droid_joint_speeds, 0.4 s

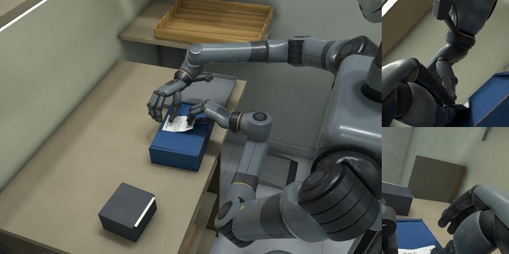R joints 38 54 -36 85 127 -51 -49, 606 -127 110, -6 60 -80, 51 71 49, 30, tips 17 23 124, 26 70 125, 6 70 125, -15 71 121. L joints 38 1 -80 79 -51 -87 91, 516 -166 101, 76 10 -65, -65 6 -76, 0, tips 17 -43 123, 24 -56 124, 6 -55 124, -13 -53 120. Torso joints 662. Base. Camera 145 615 880, 32 -65 -68, -91 -41 -4

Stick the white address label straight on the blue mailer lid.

[-0.01, -0.02, 0.00, -0.02, 0.00, -0.01, -0.02, 0.68, 0.000, 0.000, 0.000, 0.000, 0.000, 0.000, 0.000, 0.000, 0.000, 0.000, 0.000, 0.000, 0.00, 0.00, 0.00, 0.00, 0.00, 0.00, 0.00, 1.00, 0.000, 0.000, 0.000, 0.000, 0.000, 0.000, 0.000, 0.000, 0.000, 0.000, 0.000, 0.000, 0.000, 0.000, 0.000, 0.000]
